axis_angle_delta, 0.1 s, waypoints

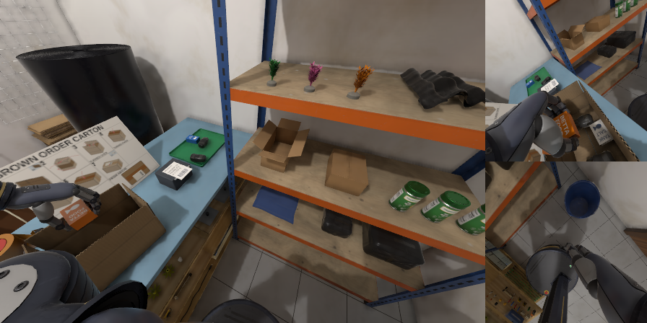R 90 -381 811, 3 88 -47, 6 -47 -88, 30, tips 56 104 74, 27 144 97, 4 153 102, -18 145 97, -40 122 85. L 209 499 995, -6 -16 -99, -95 33 0, 44, tips 15 -15 124, 20 -74 125, 4 -74 125, -12 -73 122, -28 -72 110. Base. Head 17 43. Camera 128 24 1400, 70 22 -68, 30 -96 0

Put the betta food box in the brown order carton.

right position: 0.0 0.0 -0.1; rotation: 0.08 -0.85 0.52 0.3; gripper: 2.9; thumb: 0.0 0.0 0.1; middle: 0.0 0.0 0.0; little: 0.0 0.0 0.0
left position: -0.4 0.2 -6.7; rotation: 0.08 0.12 0.99 0.5; gripper: 3.0; thumb: -0.1 -2.3 -0.5; index: 0.1 1.2 -0.2; middle: 0.0 0.7 -0.1; ring: 0.0 0.2 0.0; little: 0.0 0.1 0.0
base: 0.0 0.0 0.0
head: -0.1 0.0
